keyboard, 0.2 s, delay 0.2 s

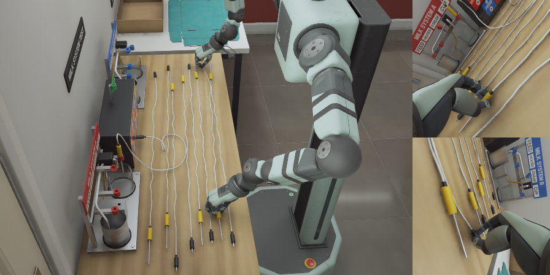R -10 1027 1562, -11 94 32, -96 -1 -28, 0, tips 13 33 102, 13 52 103, 5 37 59, -9 34 53. L 45 1027 786, 1 100 -1, 100 -1 6, 7, tips 13 -31 103, 19 -52 105, 6 -51 104, -9 -37 47. Base. Camera 1039, 1 68 73, 100 -1 0

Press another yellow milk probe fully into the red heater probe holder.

R> r22 w5 z15 L> x7
